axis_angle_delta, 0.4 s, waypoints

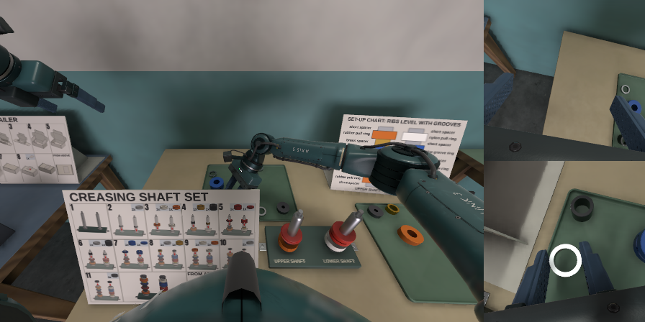R 448 40 911, -28 51 -81, 87 49 0, 34. L 502 409 1197, 61 0 -79, 0 -100 0, 110. Base. Head 0 41. Camera 113 0 1362, 75 0 -66, 0 -100 0

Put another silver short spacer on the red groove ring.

right position: -3.6 -11.7 8.7; rotation: 0.37 0.26 0.89 7.7; gripper: 2.4
left position: 0.0 0.0 0.0
